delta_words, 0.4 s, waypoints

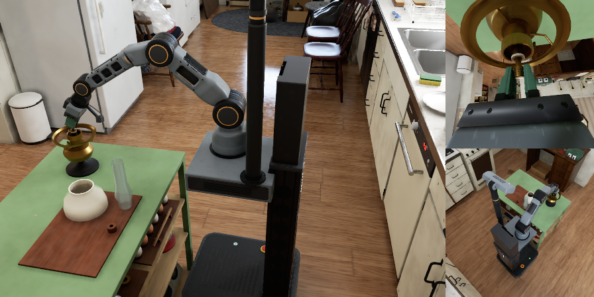R -609 796 1409, -48 87 7, -14 0 -99, 17. Base. Camera 1017, -1 55 83, 100 2 0

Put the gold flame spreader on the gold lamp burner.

R down 19 close 7 B500500500
